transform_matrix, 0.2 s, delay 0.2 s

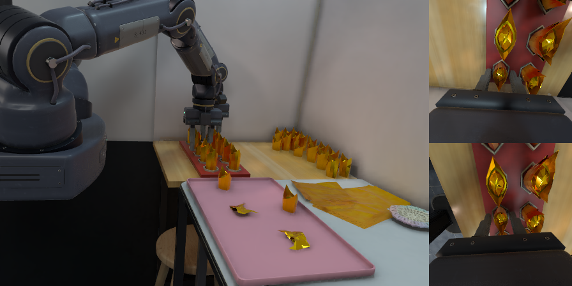R 458 241 32, 0 0 -100, 100 0 0, 42. L 525 385 33, 0 0 -100, -100 -1 0, 42. Base. Camera 201 -862 322, 26 94 -24, 97 -25 8
right matrix: -0.002 1.000 0.003 0.458 1.000 0.002 -0.002 0.241 -0.002 0.003 -1.000 0.032; gripper: 0.042
left matrix: 0.014 -1.000 0.005 0.525 -1.000 -0.014 0.000 0.385 0.000 -0.005 -1.000 0.033; gripper: 0.042
base: 0.000 0.000 0.000

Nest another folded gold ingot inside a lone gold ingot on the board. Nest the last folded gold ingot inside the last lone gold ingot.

right matrix: -0.002 1.000 0.003 0.462 1.000 0.002 -0.002 0.222 -0.002 0.003 -1.000 0.091
left matrix: 0.014 -1.000 0.005 0.523 -1.000 -0.014 0.000 0.371 0.000 -0.005 -1.000 0.092
